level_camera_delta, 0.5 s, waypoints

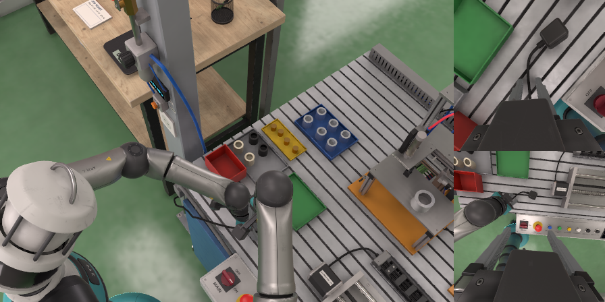R 80 977 350, 0 100 0, 59 0 -81, 80. L 75 1263 458, 26 97 -5, -18 0 -98, 26. Camera 1279, -1 87 50, 100 1 0

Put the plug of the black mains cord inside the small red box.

L500502500
